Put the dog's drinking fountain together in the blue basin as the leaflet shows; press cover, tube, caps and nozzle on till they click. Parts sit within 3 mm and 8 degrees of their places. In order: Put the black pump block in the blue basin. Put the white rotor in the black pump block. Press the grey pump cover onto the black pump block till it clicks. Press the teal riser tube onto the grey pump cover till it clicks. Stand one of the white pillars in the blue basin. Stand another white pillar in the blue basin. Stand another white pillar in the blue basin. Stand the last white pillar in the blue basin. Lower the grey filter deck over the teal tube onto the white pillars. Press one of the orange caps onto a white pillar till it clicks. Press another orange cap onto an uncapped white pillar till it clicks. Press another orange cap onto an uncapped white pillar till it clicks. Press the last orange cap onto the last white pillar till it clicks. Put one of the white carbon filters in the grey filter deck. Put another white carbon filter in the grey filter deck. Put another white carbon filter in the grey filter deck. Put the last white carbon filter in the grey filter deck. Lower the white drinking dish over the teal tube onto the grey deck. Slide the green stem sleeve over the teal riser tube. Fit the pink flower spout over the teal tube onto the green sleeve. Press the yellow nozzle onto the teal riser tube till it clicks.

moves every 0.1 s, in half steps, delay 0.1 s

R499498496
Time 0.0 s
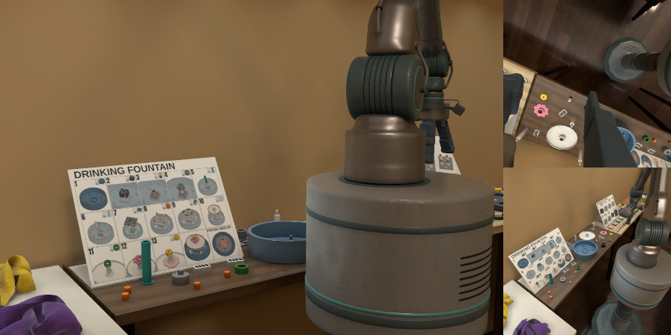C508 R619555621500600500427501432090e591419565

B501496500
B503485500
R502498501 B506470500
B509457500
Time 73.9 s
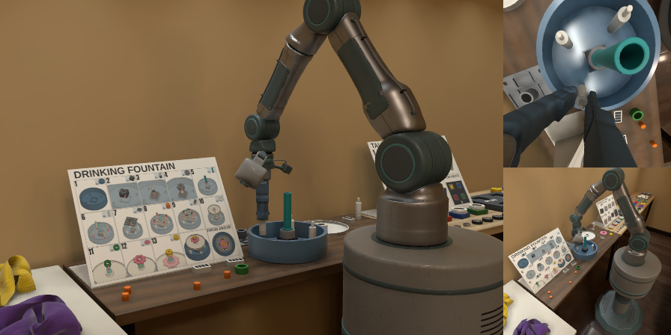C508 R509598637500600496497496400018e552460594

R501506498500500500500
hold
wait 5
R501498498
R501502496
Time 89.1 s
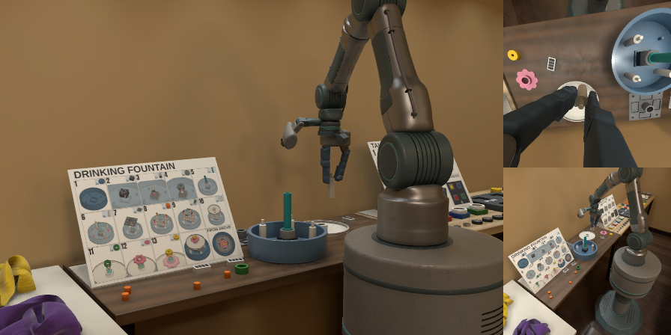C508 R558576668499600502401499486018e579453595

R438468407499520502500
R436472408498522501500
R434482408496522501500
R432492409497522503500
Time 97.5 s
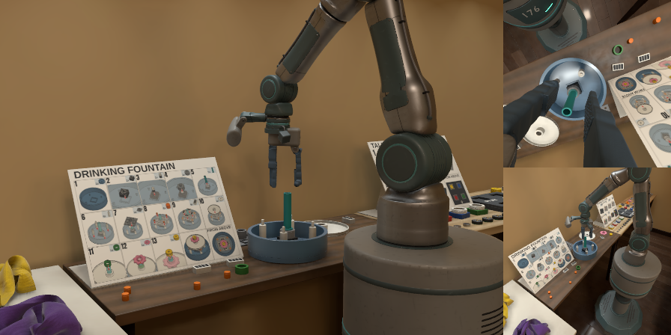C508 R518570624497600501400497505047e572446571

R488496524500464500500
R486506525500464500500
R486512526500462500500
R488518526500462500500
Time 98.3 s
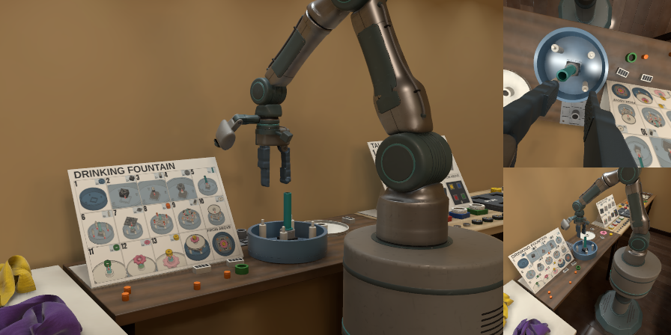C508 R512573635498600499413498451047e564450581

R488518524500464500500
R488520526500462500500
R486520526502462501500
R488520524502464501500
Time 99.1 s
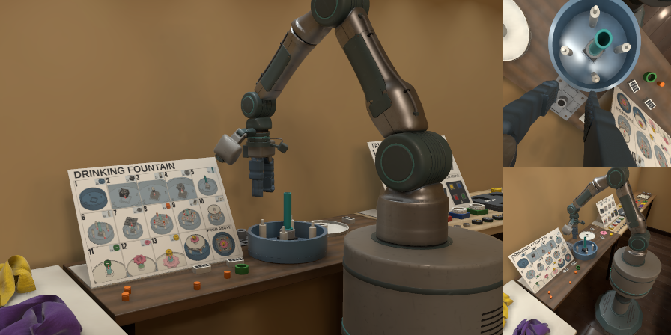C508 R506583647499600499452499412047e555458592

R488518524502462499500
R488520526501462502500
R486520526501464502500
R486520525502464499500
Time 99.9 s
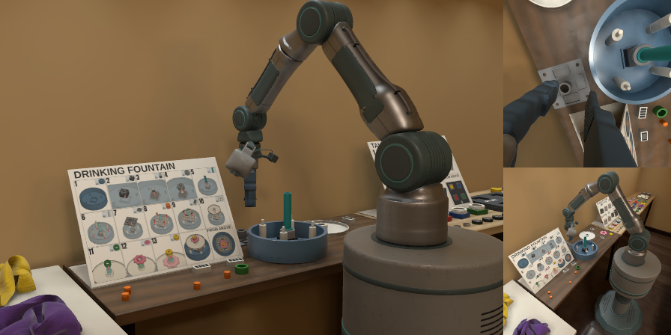C508 R500592658500600500506500400047e548467602

R486530526502464499500
R487536522502464499500
R489540520502466501500
R491544519502474501500
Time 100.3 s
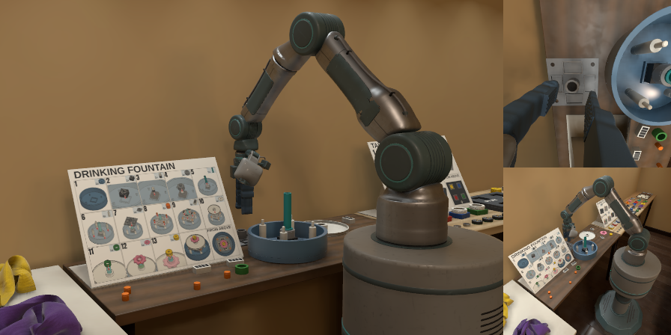C508 R497599664500600500533500406047e544474608

R493546514501480502500
R496534507500488500500
R500518500
R499504498
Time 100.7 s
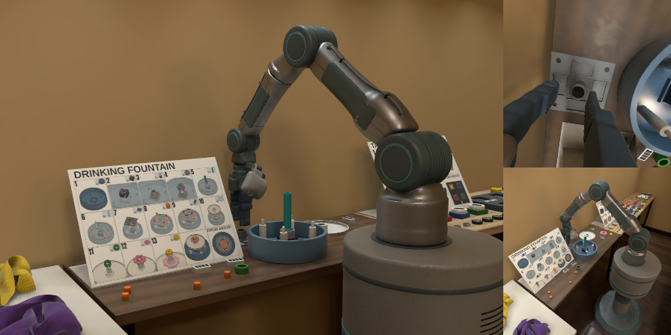C508 R495609667500600500548500412047e540480613

R501500498
hold
hold
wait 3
R503506495
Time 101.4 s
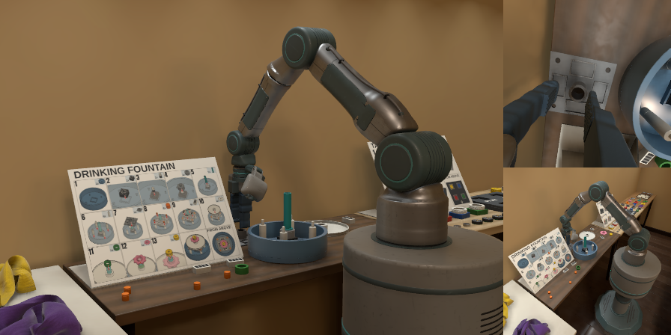C508 R495610667500600500547500412047e540481613

R502516493
R501526496
R499530498
R500524500
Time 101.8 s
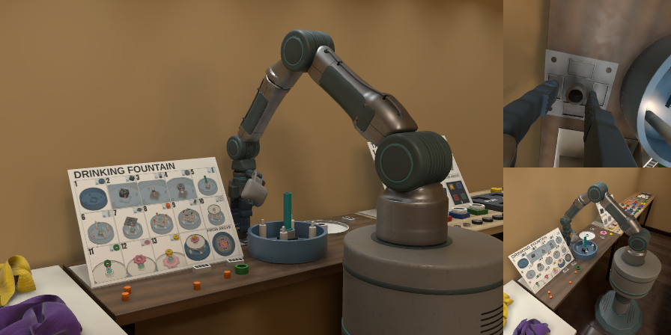C508 R495614667500600500547500412047e539482614

R501514502
R501504502
hold
hold
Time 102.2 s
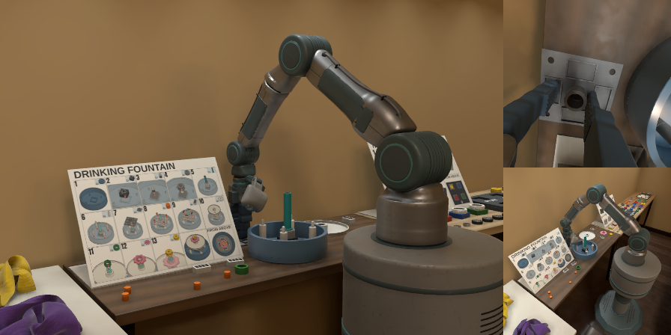C508 R495618667500600500547500412047e538485616

R499496498501500502460
R499498498501500502460
R501498498500500500460
R501498498500500500466
hold
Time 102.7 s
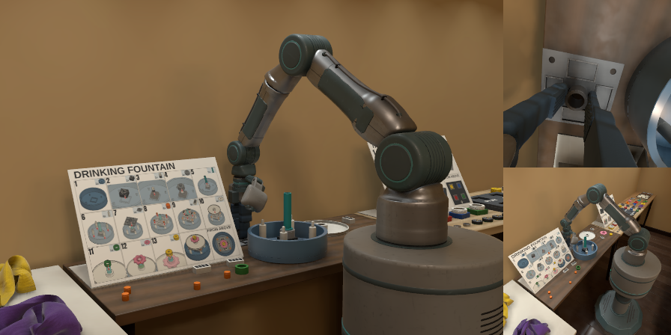C508 R495617667499600500547501412033e538485616

hold
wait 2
R502480499
R503462497
R503448497
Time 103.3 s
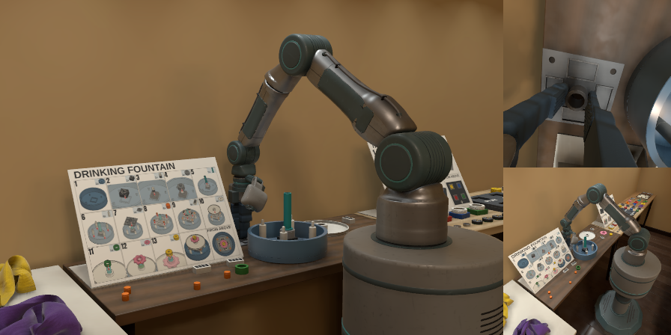C508 R495616667499600500547501412033e538484615

R503442495
R507426494
R509410489
R516400483
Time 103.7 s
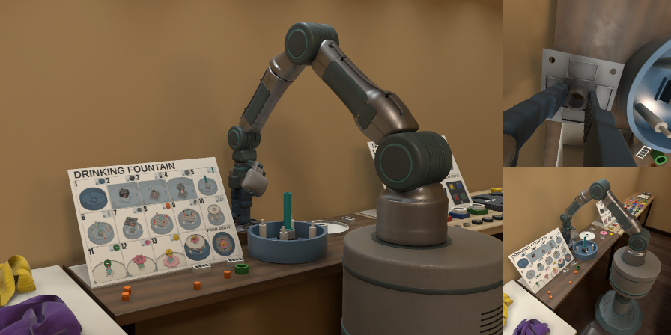C508 R496604666499600501547501412033e542477611

R520398476499500498500
R530404467
R539412459
R552428447
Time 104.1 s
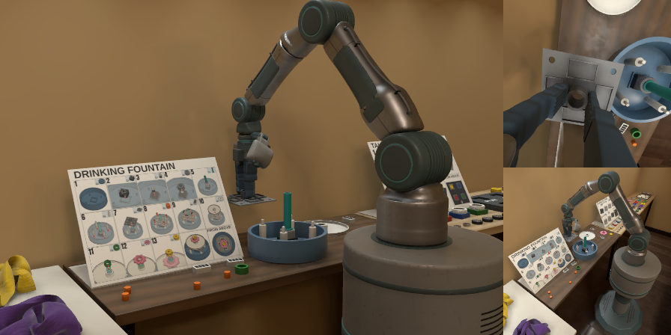C508 R500583662499600501547501412033e550464601

R560444438
R566462430500502500500
R569474427
R569486427
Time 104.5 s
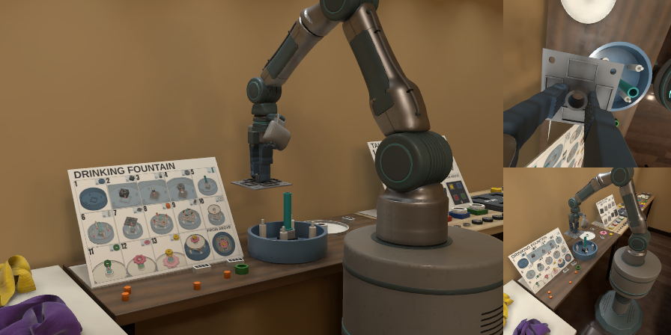C508 R512571649499600501547502412033e562453587

R565494433498502499500
R551506445
R539516459
R522518475
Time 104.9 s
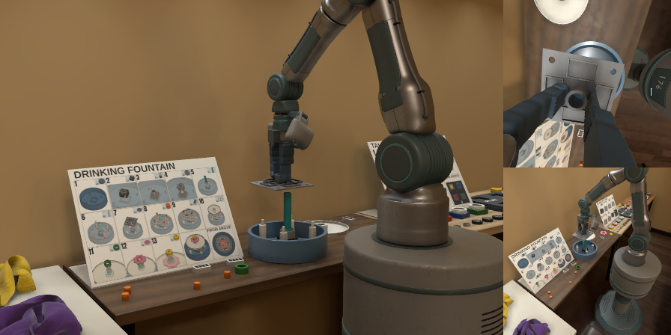C508 R525570635499600501546502411033e572447576

R511512489
hold
hold
hold
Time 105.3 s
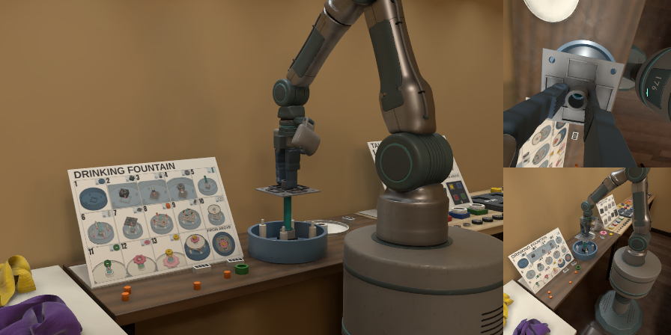C508 R528573632499600501546501411033e573447575

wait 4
R501500498
R501502498
R502504499
R500506500
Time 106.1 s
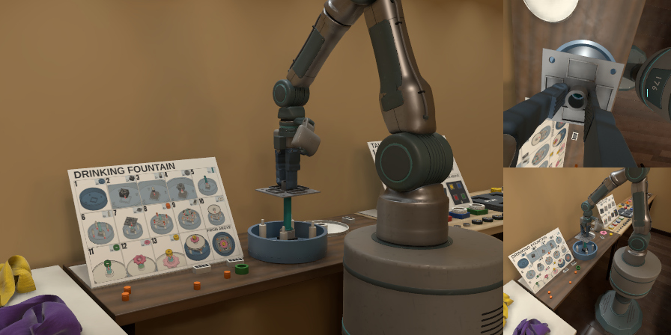C508 R528574632499600501546501411033e573447575

R499506498
R501506498
R501504498
hold
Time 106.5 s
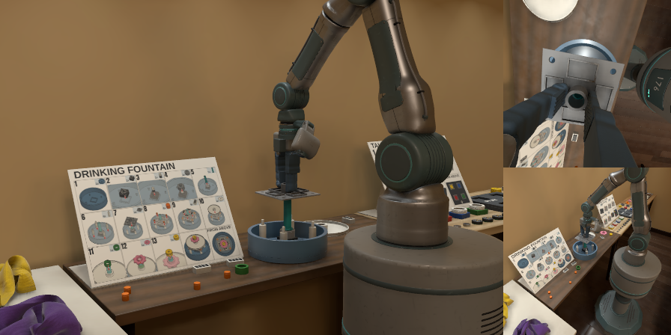C508 R528576632499600501546501411033e572447576

hold
hold
R502506499
R502518499
R501538498
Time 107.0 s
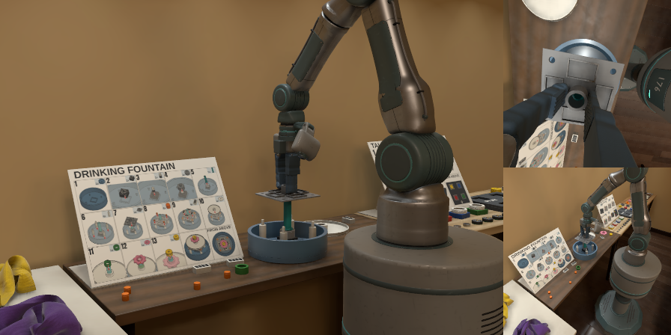C508 R528577632499600500546501411033e571448577

R499554498
R500558500
R500552500
R501534498
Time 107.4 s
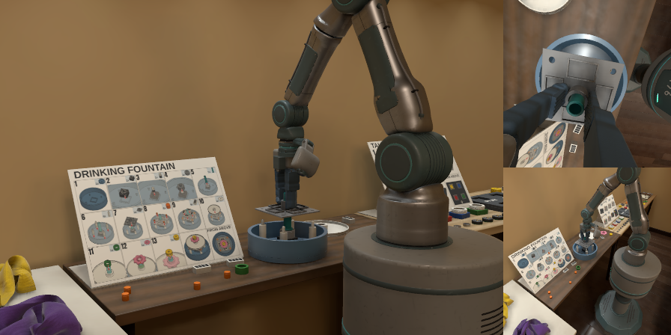C508 R528589632500600500546500411033e566451583

R501518498
hold
hold
hold
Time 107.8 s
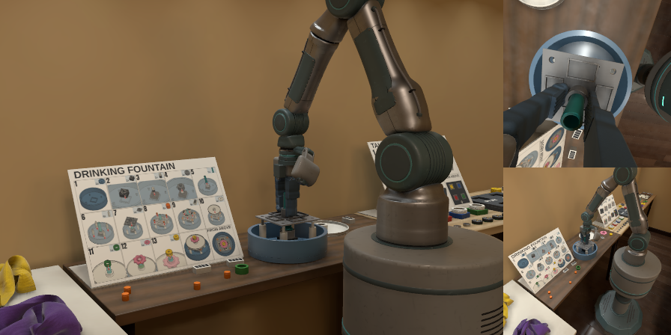C508 R528593632499600501546501411033e564453587

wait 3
R501500498
R501502498
R501504498
R501506498
R501508498
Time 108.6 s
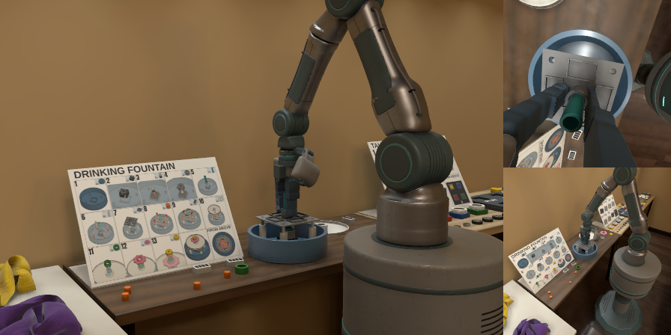C508 R528594632499600501546501411033e563453587

R499508498
R499508498
R501508498
R501508498
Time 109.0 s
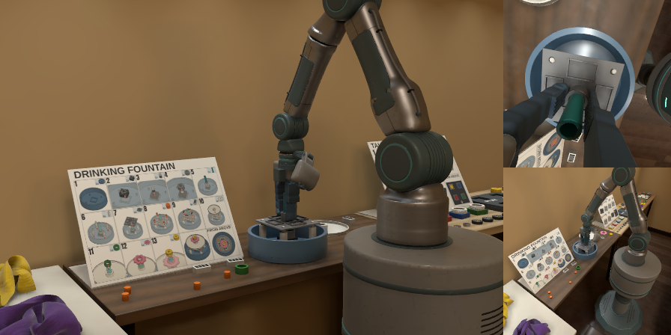C508 R528596632499600501546501411033e562454589

R502508499
R502506499
hold
hold
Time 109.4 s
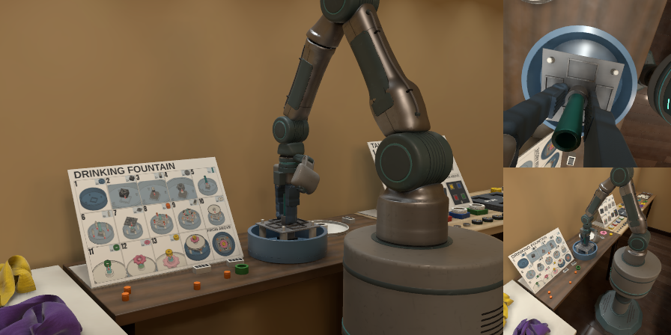C508 R528598632499600500546501411033e561455590

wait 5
R501498498500500500510
hold
hold
hold
hold
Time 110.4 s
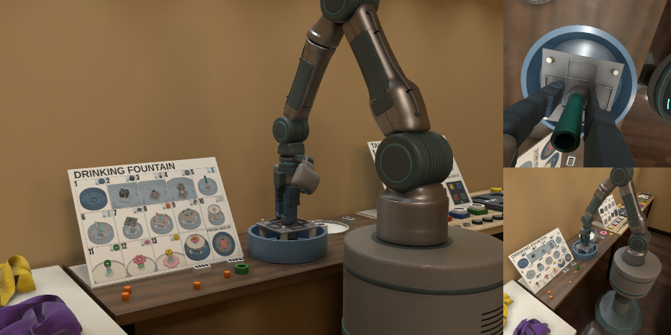C508 R528598632499600500546501411043e561455590

hold
R501494498
R501490496
R498478492
R493466489500496500500
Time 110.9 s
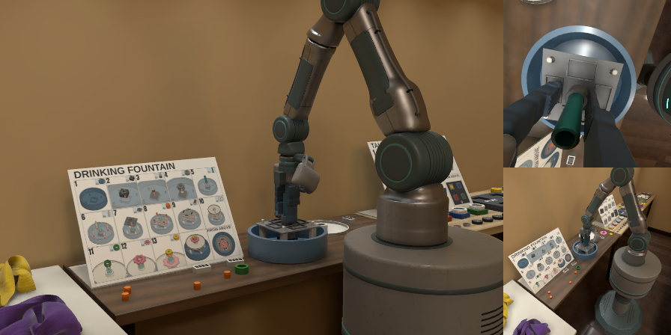C508 R528597632499600500546501411043e561454590

R483462476500490500500
R471466460500486500500
R453480440500480500500
R441494427500474500486
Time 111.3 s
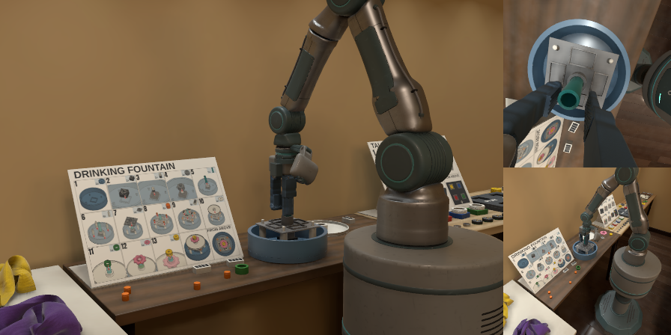C508 R524591627499600501551501414043e563451583

R437506420500472500500
R434514418501470502500
R435520420499470502500
R437524420498472501500
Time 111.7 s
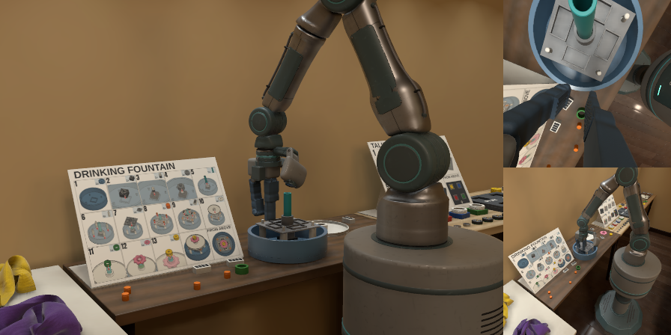C508 R511592611500600502568501426029e557451576

R437528422498474501500
R437530420499474502500
R437532420499480502500
R437532422498488501500
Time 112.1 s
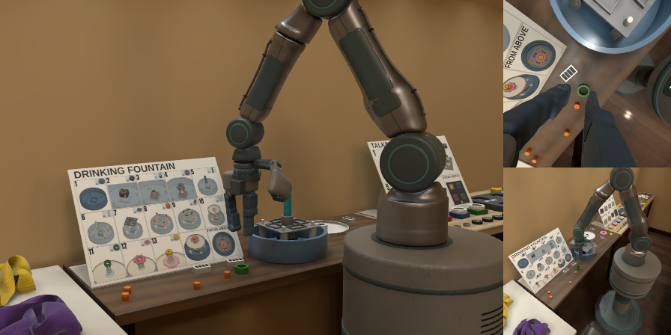C508 R497598594500600501581501441029e546455571

R438534424
R438534424499498502500
R441534427
R447532434
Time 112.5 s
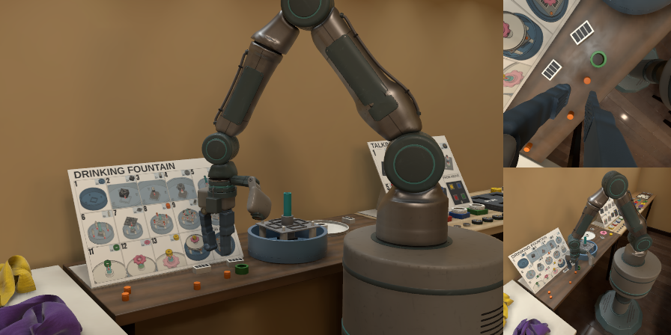C508 R483605577500600501584500446029e534461565

R456530444
R467528455
R480520472
R491512488
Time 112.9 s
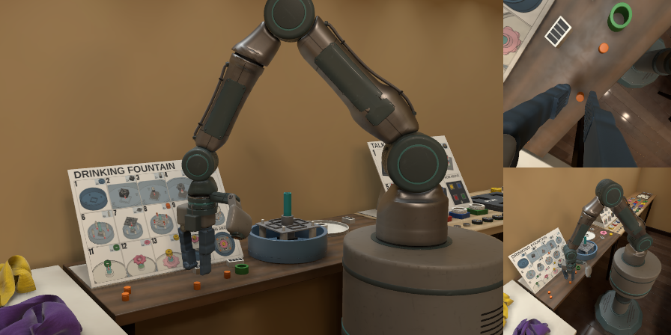C508 R473612565500600501584501446029e524467559

hold
R502500499
hold
hold
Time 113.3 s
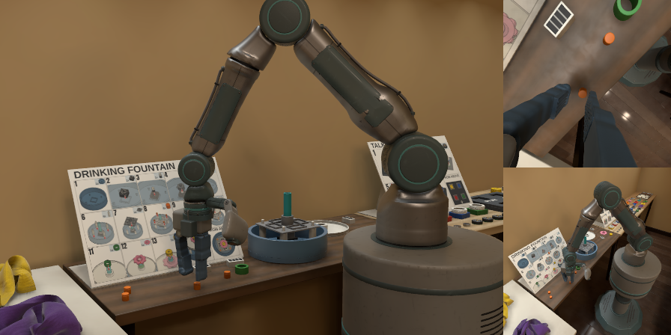C508 R472614563499600501584501446029e522469558

hold
hold
hold
R504496501
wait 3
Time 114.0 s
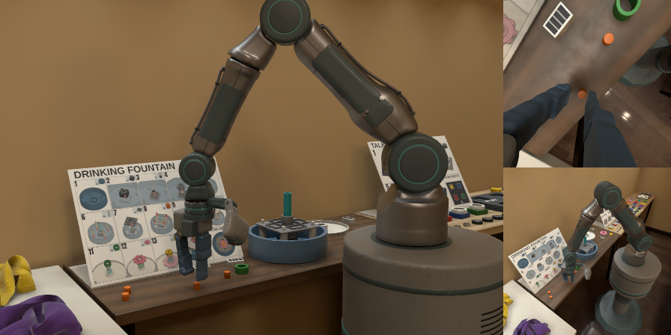C508 R472614563499600501584501446029e523469558

hold
R502498499
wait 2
R504506499
R504514499
R502524499
R501526502
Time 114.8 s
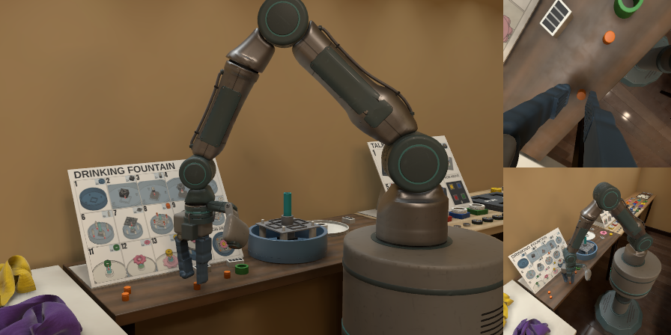C508 R472616563499600501584501446029e521470558

R499520502
R501510502
hold
hold
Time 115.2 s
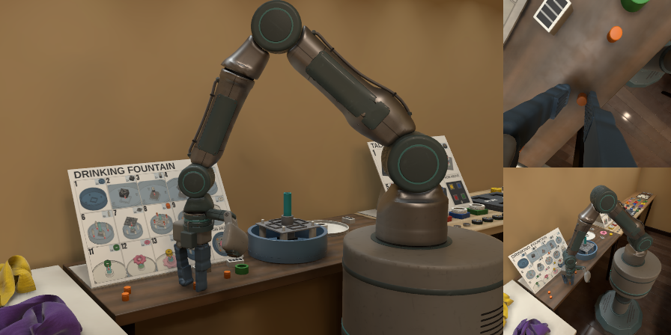C508 R471620564499600501584501446029e518473559

R502498499500500500471
hold
hold
hold
hold
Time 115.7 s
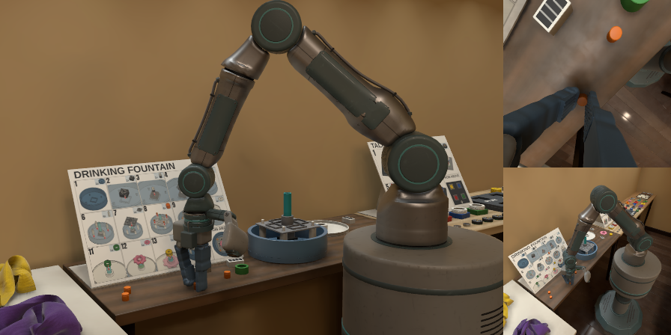C508 R471620564500600501584501446015e518473559

hold
hold
hold
R503488503
R506476507500498500500
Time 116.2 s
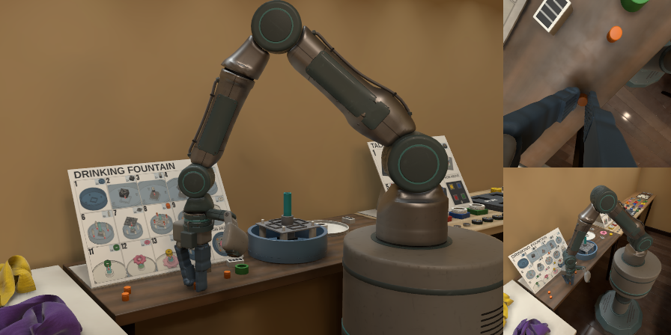C508 R471620564500600501584501446014e518473559

R514462521500492500500
R523454537500486500500
R533450560500478500500
R541452574500474500500
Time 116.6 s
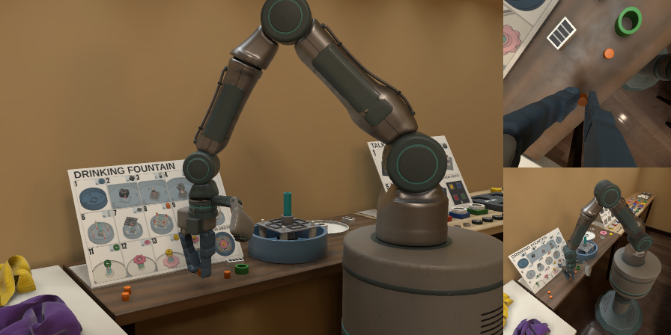C508 R474612570499600500588501453014e524468561

R545456583499470498500
R546462587501468498500
R547466589501468498500
R547468589502468499500
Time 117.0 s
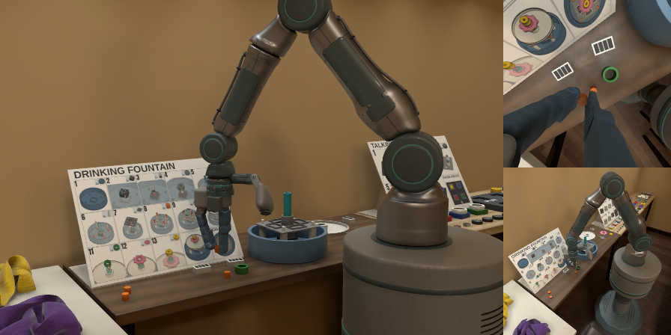C508 R484604588500600500597500474014e534462570

R549470590502468499500
R549472590501468498500
R547472591501466498500
R547474591501466498500
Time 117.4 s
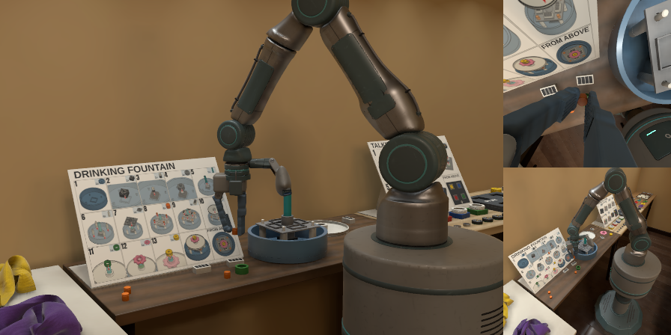C508 R494598607500600499600500499014e543458578

R549474590503468497500
R547476591504468499500
R544482587502468499500
R540490580502472499500
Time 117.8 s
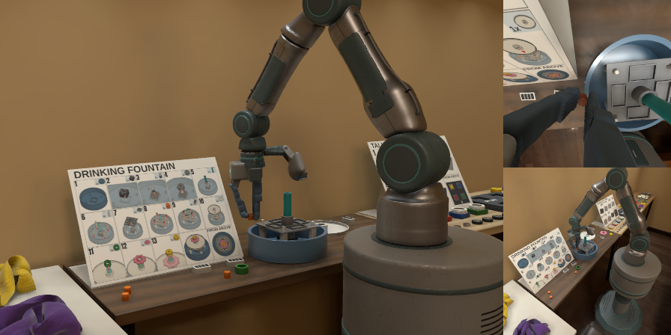C508 R504593626501600500597499523014e550457585

R534500565501478498500
R527510547501482498500
R516514527502488499500
R507512511
